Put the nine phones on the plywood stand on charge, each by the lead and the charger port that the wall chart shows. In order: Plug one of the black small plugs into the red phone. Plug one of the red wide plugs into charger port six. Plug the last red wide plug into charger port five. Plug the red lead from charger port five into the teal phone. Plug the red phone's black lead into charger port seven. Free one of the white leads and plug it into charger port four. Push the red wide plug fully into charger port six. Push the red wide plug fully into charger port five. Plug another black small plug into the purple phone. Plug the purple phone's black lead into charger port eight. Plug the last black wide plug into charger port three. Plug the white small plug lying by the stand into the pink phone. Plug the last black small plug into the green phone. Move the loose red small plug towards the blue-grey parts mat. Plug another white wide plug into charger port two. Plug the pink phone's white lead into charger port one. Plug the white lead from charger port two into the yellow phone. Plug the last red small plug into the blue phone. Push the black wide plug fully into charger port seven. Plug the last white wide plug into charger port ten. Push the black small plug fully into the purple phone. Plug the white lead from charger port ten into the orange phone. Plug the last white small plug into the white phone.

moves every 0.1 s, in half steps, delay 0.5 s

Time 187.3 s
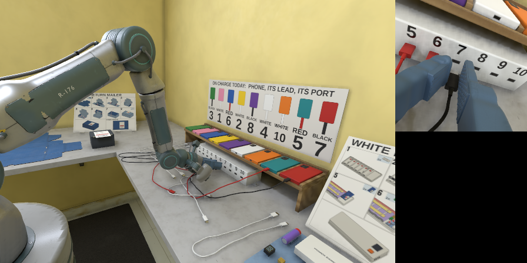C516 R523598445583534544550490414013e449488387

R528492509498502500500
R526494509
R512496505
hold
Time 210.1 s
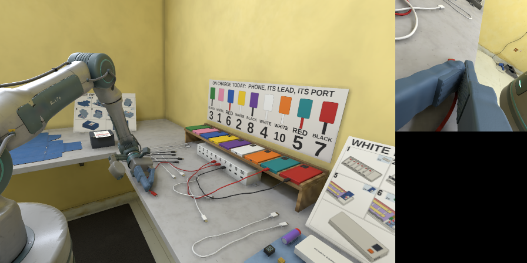C516 R453604405554530421425475439000e412502409

hold
R500498498502498500506
R508482502500494502500
R516466503500488502503
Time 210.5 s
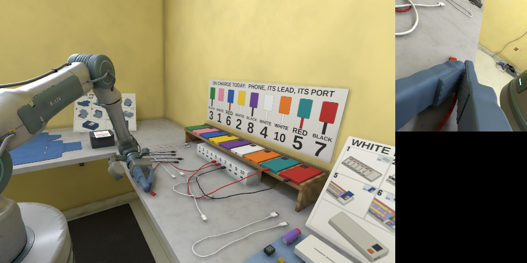C516 R453604405554531421425475439000e411502409

R526460497500478500500
R536468492500470500500
R542474490500466500500
R544476490500466500504
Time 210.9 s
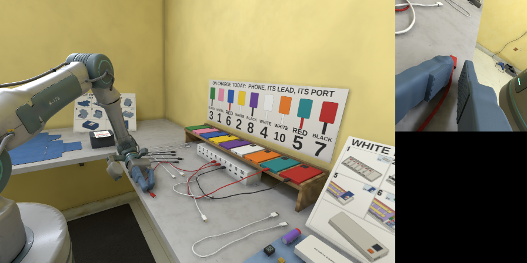C516 R452604405554530422425476439013e411502409

R543482488500466498500
R543490488500468498500
R542496490500468500500
R540496490500470500500
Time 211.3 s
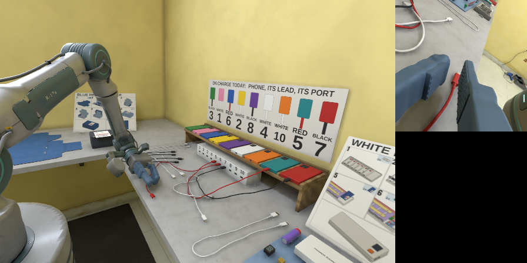C516 R457598405564531430435475429016e410494406

R524496493500480500500
R508496494
hold
R498498498
